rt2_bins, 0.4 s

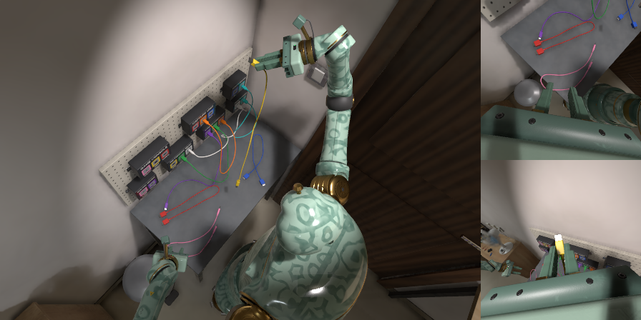R 433 -307 1514, 75 44 -49, 51 -86 0, 14. L 371 188 992, 24 -44 -87, -87 -50 1, 30. Base. Camera 170 260 2103, 19 -42 -89, -80 -58 11

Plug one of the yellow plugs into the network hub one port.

0 140 109 191 140 108 129 254 128 128 128 128 128 128 185 128 128 128
